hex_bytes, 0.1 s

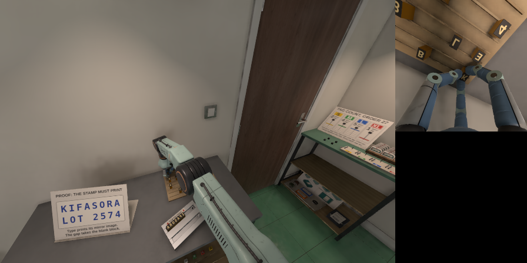R -191 689 602, 5 100 5, -93 6 -36, 11, tips 0 -6 145, 16 8 146, -15 8 146. Base. Camera 726, 0 52 85, 100 0 0

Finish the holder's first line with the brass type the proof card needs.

80C7FA7B1800800800FFF800800800800800800800800800800800800
